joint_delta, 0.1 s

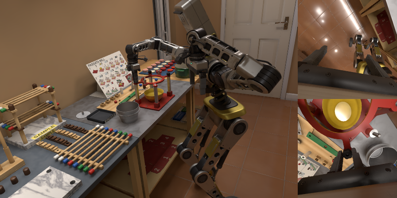R joints 116 62 -104 109 -76 95 -145, 408 -285 187, 0 0 -100, -18 98 0, 25. L joints 164 74 -117 125 134 -115 52, 240 299 326, 0 0 -100, -8 -100 0, 110. Torso joints 352. Base. Camera 630 1125 709, -19 -89 -43, -96 25 -10

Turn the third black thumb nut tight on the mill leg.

R513499484500505493733487 L500499500500500500500500 B500500500
